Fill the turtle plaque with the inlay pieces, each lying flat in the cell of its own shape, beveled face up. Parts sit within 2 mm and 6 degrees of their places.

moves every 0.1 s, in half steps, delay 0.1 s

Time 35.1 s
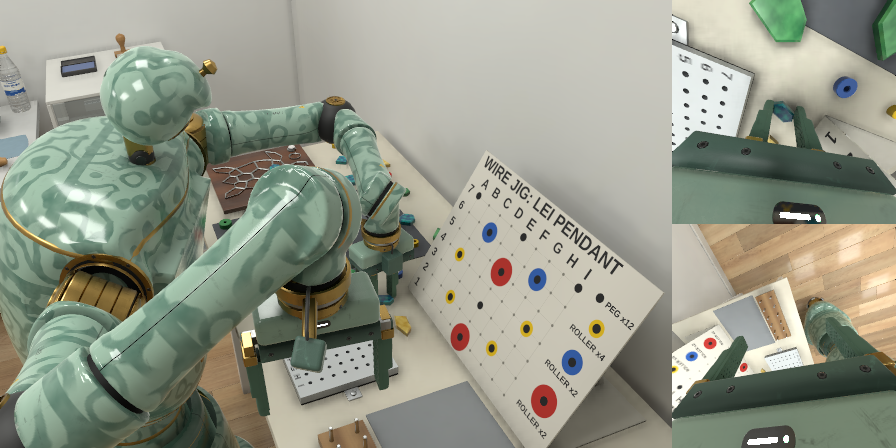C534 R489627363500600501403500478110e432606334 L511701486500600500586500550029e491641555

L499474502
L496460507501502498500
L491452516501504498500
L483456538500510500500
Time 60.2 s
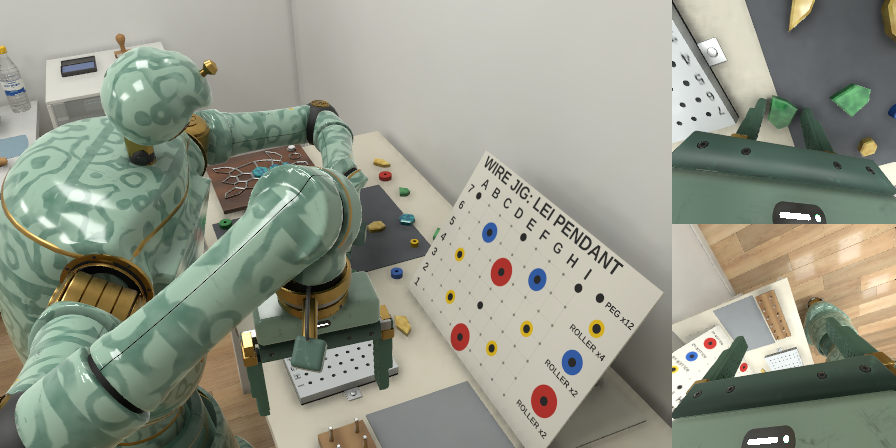C534 R489627363500600501403500478110e432606334 L492700504494599509516492598049e482649570

L500500500500500500479
hold
hold
hold
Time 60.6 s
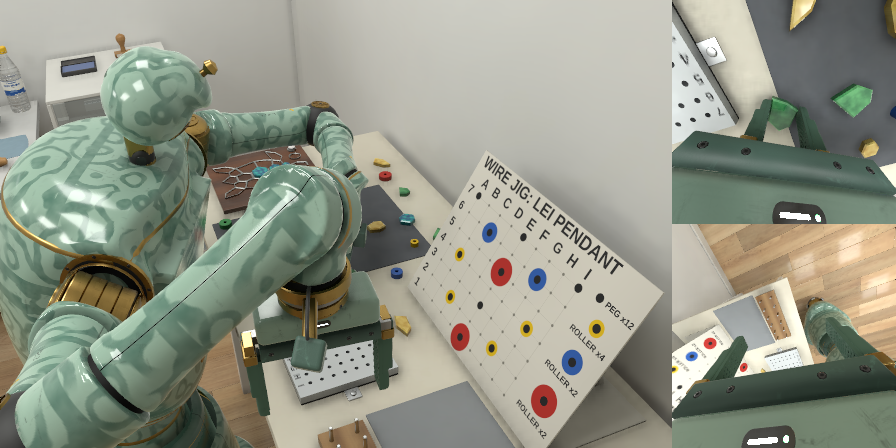C534 R489627363500600501403500478110e432606334 L492701504494599509516492598037e482650570

hold
L499488502
L499476502
L496464507501502498500
L493454517501504498500
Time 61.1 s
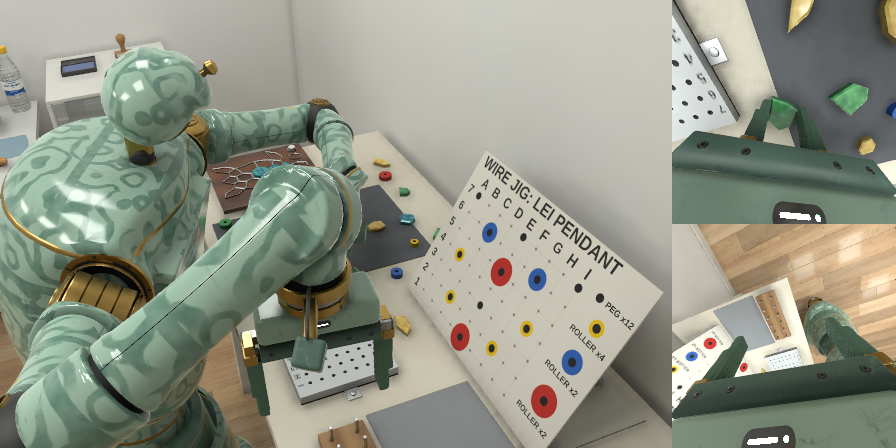C534 R489627363500600501403500478110e432606334 L492698504494599509516492598036e483648570

L486458536500508500500e479476532
L481468558500514500500
L474482582500522500500
L468494601498526499500
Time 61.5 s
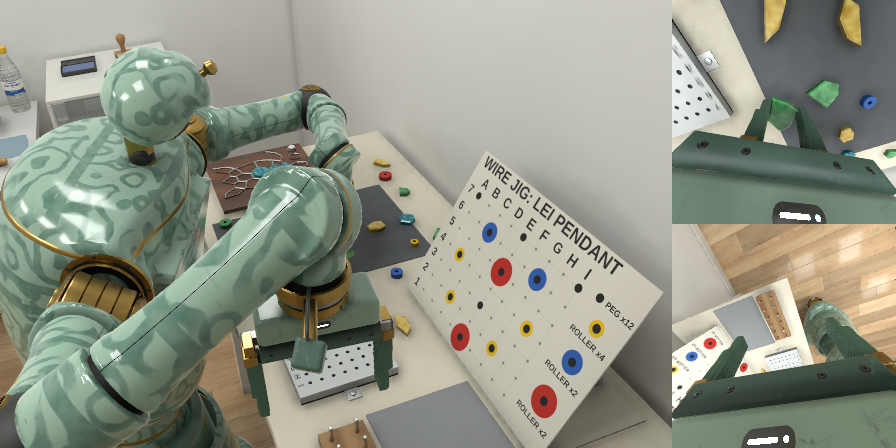C534 R489627363500600501403500478110e432606334 L490690512496599509522492597036e478642577

L463500610498528499500
L459500612498528499500
L458500614500528500500
L458500614500530500500
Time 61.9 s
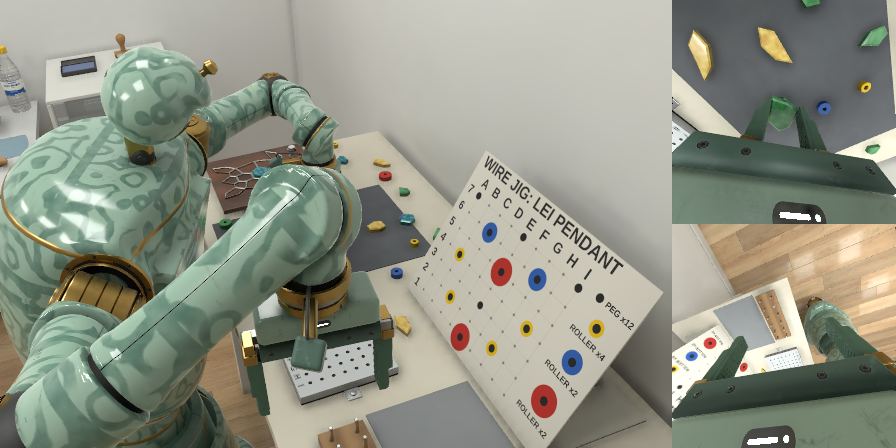C534 R489627363500600501403500478110e432606334 L482689535498600507542494591036e453641596

L457500611500530500500
L456500610498530499500
L456500610498530499500
L453498611498530499500e361462478
